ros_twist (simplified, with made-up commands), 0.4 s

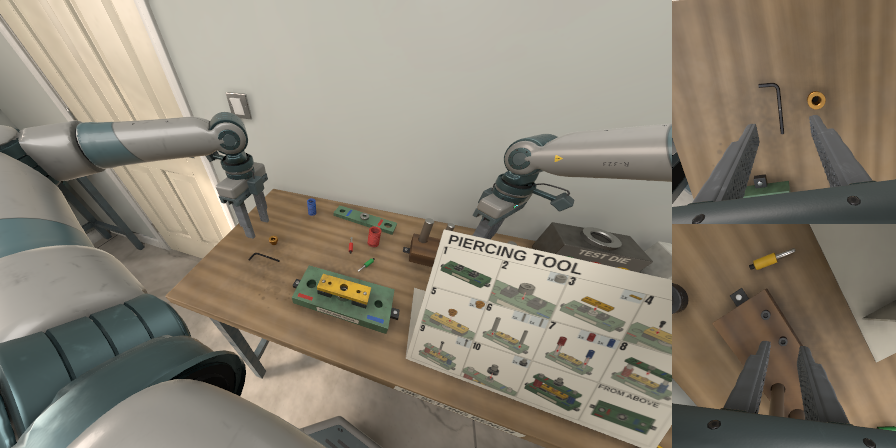R 677 -71 971, 0 0 -100, -88 47 0, 32. L 421 481 990, 0 0 -100, 98 21 0, 60. Base. Head 31 41. Camera 127 45 1418, 64 38 -66, 51 -86 0

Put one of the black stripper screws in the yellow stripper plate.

right_twist: {linear: {x: 0.001, y: 0.001, z: -0.034}, angular: {x: 0.00, y: 0.00, z: 0.00}}
right_gripper: {position: 0.032}
left_twist: {linear: {x: 0.000, y: 0.000, z: 0.000}, angular: {x: 0.00, y: 0.00, z: 0.00}}
left_gripper: {position: 0.060}
cmd_vel: {linear: {x: 0.000, y: 0.000}, angular: {z: 0.000}}
head: {pan: 0.00, tilt: 0.00}
